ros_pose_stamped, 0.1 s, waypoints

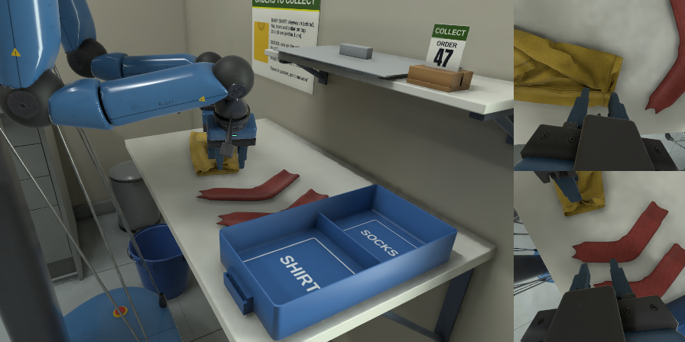R 361 -200 929, 14 40 -90, 95 -32 0, 37. L 392 -12 877, 0 1 -100, -32 -95 -1, 36. Base. Camera 73 -860 1257, 43 79 -44, 88 -47 1
right_pose: {position: {x: 0.3614, y: -0.1999, z: 0.9290}, orientation: {x: -0.794, y: -0.568, z: -0.178, w: 0.125}}
right_gripper: {position: 0.0369}
left_pose: {position: {x: 0.3924, y: -0.0119, z: 0.8772}, orientation: {x: -0.986, y: 0.165, z: 0.003, w: 0.005}}
left_gripper: {position: 0.0358}
base: {forward: 0.0000, left: 0.0000, turn_left: 0.000}

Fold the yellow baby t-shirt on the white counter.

right_pose: {position: {x: 0.3614, y: -0.2000, z: 0.9290}, orientation: {x: -0.794, y: -0.568, z: -0.178, w: 0.125}}
left_pose: {position: {x: 0.3910, y: -0.0124, z: 0.8720}, orientation: {x: -0.986, y: 0.165, z: 0.004, w: 0.003}}
base: {forward: 0.0003, left: 0.0000, turn_left: 0.000}
